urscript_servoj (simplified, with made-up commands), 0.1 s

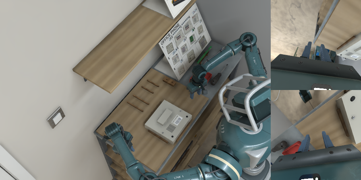R joints 113 50 -117 121 99 -73 87, 384 -190 84, -1 4 -100, 36 93 3, 42. L joints 103 52 -101 78 -70 107 37, 461 336 149, -33 -6 -94, 16 -99 1, 30. Torso joints 367. Base. Camera -26 770 1639, 38 -42 -82, -81 -59 -8
right: servoj([1.9722, 0.8754, -2.0459, 2.1060, 1.7358, -1.2736, 1.5112])
right: rq_move(158)
left: servoj([1.7986, 0.9050, -1.7586, 1.3657, -1.2216, 1.8704, 0.6448])
left: rq_move(185)
set_torso([0.367])
set_base([0.000, 0.000, 0.0000])

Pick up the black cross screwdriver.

right: servoj([1.9925, 1.0008, -2.0669, 2.1341, 1.7150, -1.3053, 1.1015])
left: servoj([1.7988, 0.9054, -1.7588, 1.3674, -1.2221, 1.8701, 0.6456])
set_base([0.000, 0.000, -0.0001])
